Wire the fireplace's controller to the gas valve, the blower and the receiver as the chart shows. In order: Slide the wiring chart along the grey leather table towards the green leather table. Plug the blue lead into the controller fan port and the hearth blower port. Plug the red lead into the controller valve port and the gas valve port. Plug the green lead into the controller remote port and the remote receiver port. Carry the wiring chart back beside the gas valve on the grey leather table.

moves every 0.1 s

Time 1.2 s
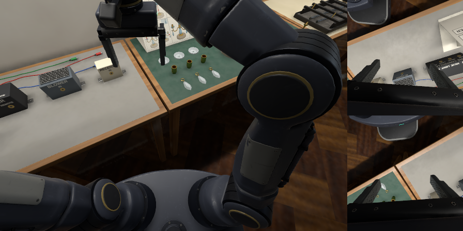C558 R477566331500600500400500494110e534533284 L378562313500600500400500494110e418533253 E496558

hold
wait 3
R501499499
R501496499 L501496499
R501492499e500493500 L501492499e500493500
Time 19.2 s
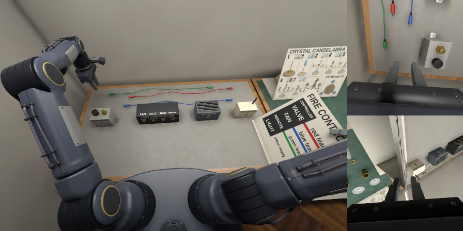C558 R654634313453575546414450494027e611558274 L399650386500600500507500400027e417566314 E496558

R499498499
hold
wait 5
R497499498
hold
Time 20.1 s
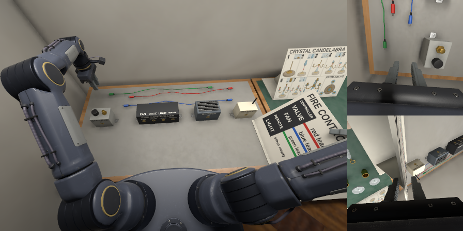C558 R654634313453575546414450494027e611558274 L399650386500600500507500400027e417566314 E496558

hold
hold
R507487492 L502502499
R515474484 L505505499
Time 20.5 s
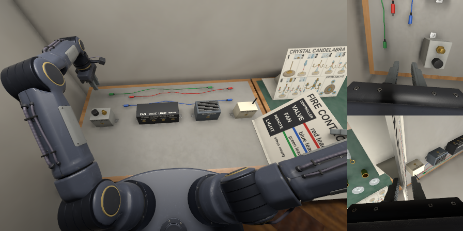C558 R655632312453575546414450494027e611558274 L399650386500600500507500400027e417566314 E496558

R520464478 L506506498499500500500
R518461481500502500500 L506506498
R503467499497507499500 L506506499
R485476519494511499500 L506506499
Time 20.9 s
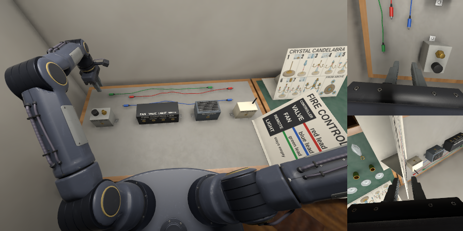C558 R662618305455576547413450497027e610557271 L402653386500600499507499400027e418567315 E496558

R472487534492512499500 L505507500
R469495539492512499500 L505507499499500500500
R469499539493512499500 L507507499
R469500538493511499500 L508507498
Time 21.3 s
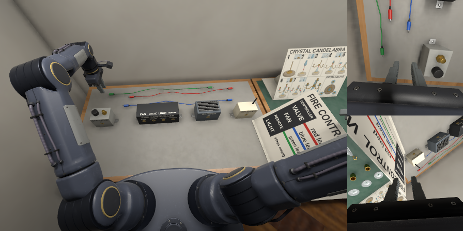C558 R649614323466582545414453521027e597545273 L405656386500600498507498400027e420568316 E496558

R468500539493511499500 L508507498
R467499540493512499500 L508508499499501500500
R467499539493512499500 L508509499
R468500540493512499500 L509509499
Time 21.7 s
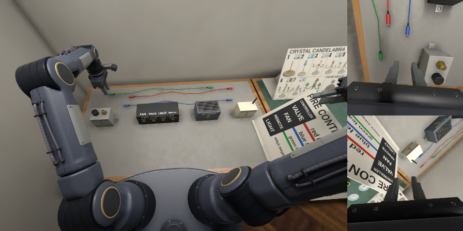C558 R635614341475588541419457541027e589539273 L409660386500600497506497400027e422569318 E496558

R469500539493512499500 L509508499
R468499539493512499500 L509508499499500499500
R467499539493512499500 L509508499
R468500539493512499500 L508508499
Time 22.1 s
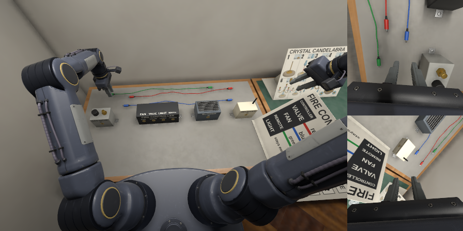C558 R621615358483592535427464559027e586539277 L413664386500600496507496400027e423570319 E496558

R468500540493512499500 L509508499
R467501539493512499500 L509509498499500500500
R467506538492513499500 L509509498
R470513536492514499500 L508508499
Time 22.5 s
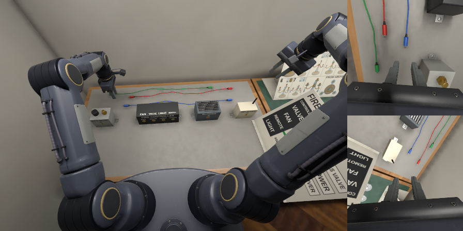C558 R607616376490596526439473575027e582542290 L417668386500600495506495400027e425571320 E496558

R473524532492514499500 L508508499
R477535526492514499500 L509508499499500500500
R483543518492514499500 L509508499e501507504
R488548513493513499500 L508507499
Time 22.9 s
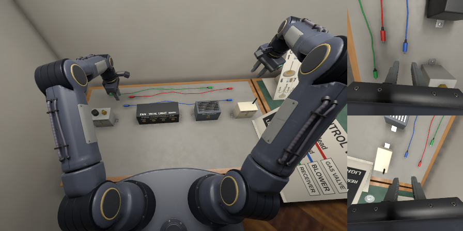C558 R597631388496599515456485589027e577550307 L421672386500600494506494400027e426573322 E496558

R491550509493512499500 L506506499
R491550509493512499500 L506504499
R490550509493512499500 L505504499
R490549509494511499500 L505504499499500500500
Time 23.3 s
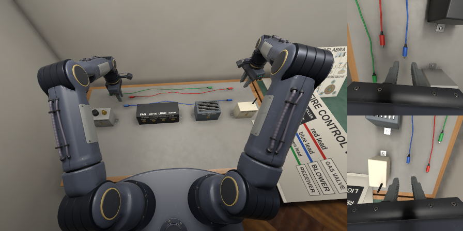C558 R593653392499600504473496596027e573562321 L424675386500600494506494400027e427574322 E496558

R491550508494511499500 L505505498
R492547508494511499500 L505504499
R492540507494510499500 L505504499
R494528505496507499500 L504504499
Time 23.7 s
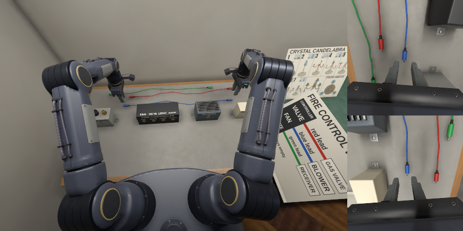C558 R589674396501600494489506599027e569580332 L426677386500600493506493400027e428576323 E496558

R497516501 L502502498
R499504499500501500500 L501500498
hold
hold
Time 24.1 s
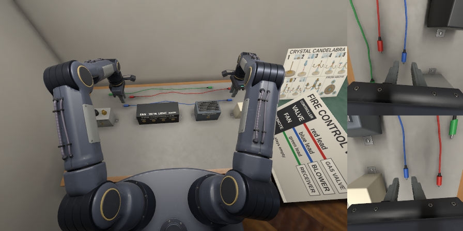C558 R589678397501600492493508599027e569584334 L427678386500600493507493400027e429576324 E496558

hold
hold
L499500499
hold
L499499499
L499499499
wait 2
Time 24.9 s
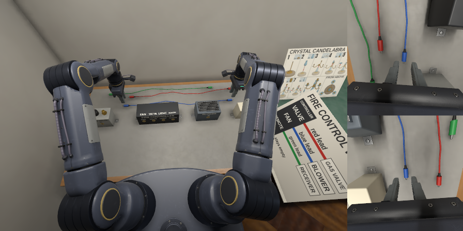C558 R589678397501600492493508599027e569584334 L426678386500600493506493400027e429576324 E496558

R500511499 L501512499499500500500
R500524499500501500500 L501524499
R500527499 L501527499
R500522498500501500500 L501523499
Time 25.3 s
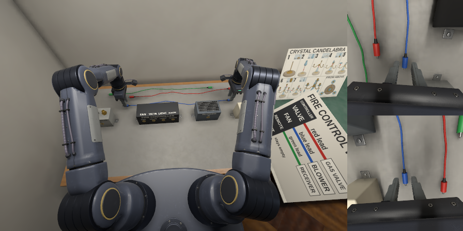C558 R589687397501600492494508599027e569589335 L427688385500600492506492401027e429582326 E496558

R500517497 L500518498
R500514497 L500514498
R500508498 L500507498
hold
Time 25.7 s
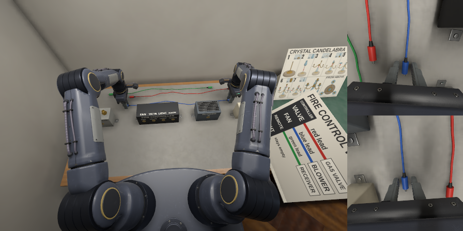C558 R589693396501600492494508599027e570593336 L427693385500600492506492401027e429586328 E496558

hold
L500500499
R500499499499500500473 L500500499500500500473
hold
hold
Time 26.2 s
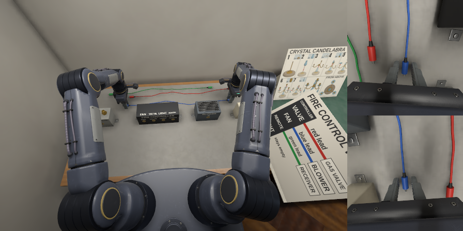C558 R589693397500600491494509599027e570594337 L427693385500600492506492401026e429586328 E496558

hold
hold
hold
hold
hold
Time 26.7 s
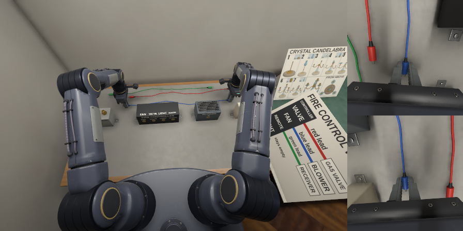C558 R589693396501600491494509599013e570594336 L427693385500600492507492401013e429586328 E496558

R499483499502500500500 L500483499
R499466500502499500500 L500466499502500500500
R498453500503498500500 L501453500503501500500
R498450499503498500500 L501450499502501500500
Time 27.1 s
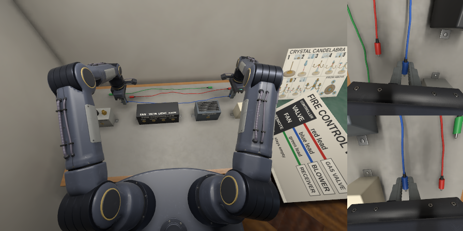C558 R588680397501600494493506600013e569584334 L427681385500600495506495400013e429576324 E496558

R498447499503498500500 L501447498502501500500
R499448496502497500500 L501448495502503500500
R498451487502494501500 L503451487502506500500
R498456477502490501500 L504457477502509500500
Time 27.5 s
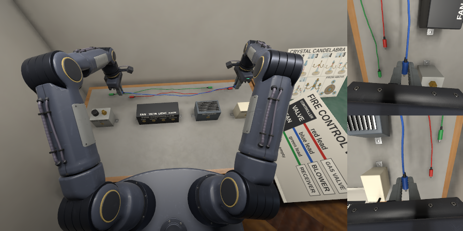C558 R588658394500600498487502599013e569568325 L428658383500600498501498400013e429562315 E496558

R498466466502486500500 L506466467501513500500e491468468
R498477458501483500500 L507477459501517499500e489471467
R498487454500482500500 L507487454500518499500e491474467
R499493453499482500500 L508493454500518500500e493479469
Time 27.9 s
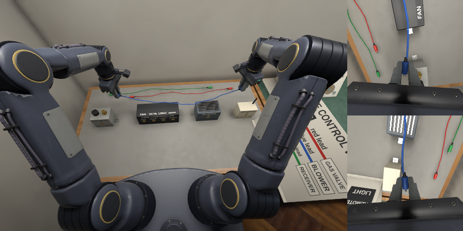C558 R587647378500600501464499593013e571551311 L431647367500600500478500402013e426548300 E496558

R499496454499482500500 L508497455499518500500
R498497457499482500500 L508497458499518500500
R497499465500482500500 L507499465500518500500
R496502471500482500500 L507503472500518500500
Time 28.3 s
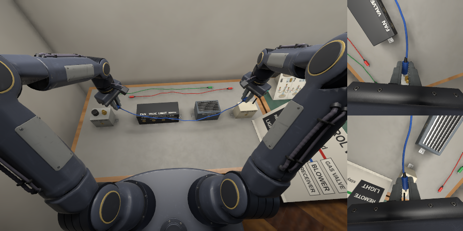C558 R586646360500600501439500579013e574542297 L435646349500600500452500412013e423540287 E496558

R496506480499483500500 L506507481500518500500
R495509487499482500500 L507509488499518500500
R494511493500482500500 L506511494499517500500
R494512495500482500500 L507512496500518500500
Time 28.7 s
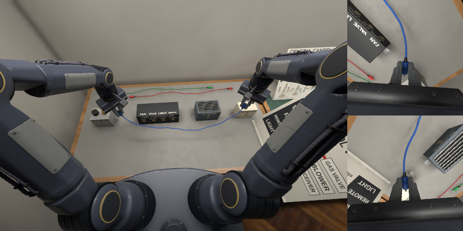C558 R584650354500600500420500560013e575541294 L438650344500600499430499429013e422540287 E496558

R494512496500483500500 L507512497501518500500
R493512496500482500500 L506512497500518500500
R490513496500482500500 L507513497500518500500
R486515497500482500500 L507515498500517500500
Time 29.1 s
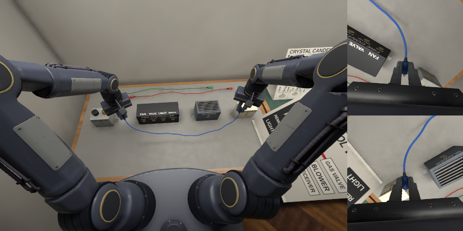C558 R581656353500600500407500536013e576543297 L441656343499600500413499451013e422542290 E496558

R481518496500482500500 L507518498500517499500
R476519496500482501500 L507520498500518499500
R472521496500482500500 L508522499500518500500
R471522497501484500500 L508522500501517500500
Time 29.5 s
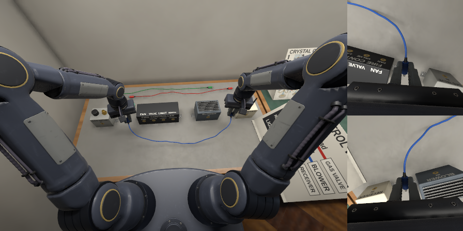C558 R571665352500600500400500509013e575545302 L444665342500600499403500476013e422547297 E496558

R473519497501486500500 L507519500501515500500
R481513498500489500500 L505513499500511500500
R489507498 L503507499
R497502499500498501500 L501502500500501500500
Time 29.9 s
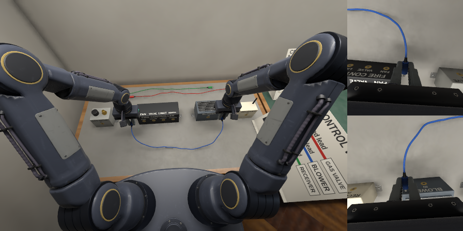C558 R562671351500600500400500493013e572548307 L446672342500600500400500492013e423550302 E496558

L500499499
hold
hold
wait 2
R500499500
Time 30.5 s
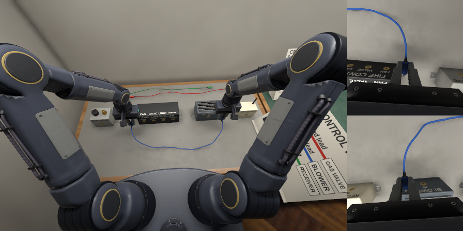C558 R562671351499600500400499492013e572548307 L446671343500600500400500492013e423550302 E496558

hold
hold
hold
R488507498500500499500 L513507500
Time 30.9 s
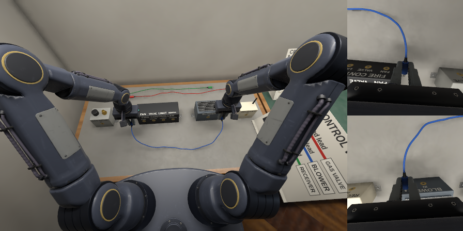C558 R562672351500600500400500493013e572548307 L447672343500600500400500492013e423550302 E496558

R475515497 L525515502501501500500
R471519498 L529520503
R474520498 L526520502
R483520500501501500500 L517519503
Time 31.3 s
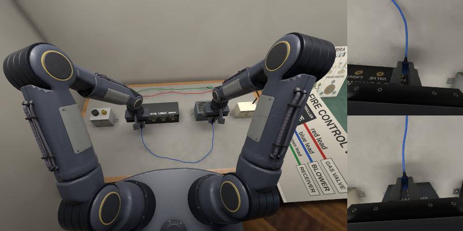C558 R550681351500600500400500493013e564552314 L459681344500600500400500493013e432555310 E496558

R492517503 L507517505
R497510507 L501510507501500500500e499511510
R499503510501500500500 L499503509e496507505
R499499510 L498500510502500500500
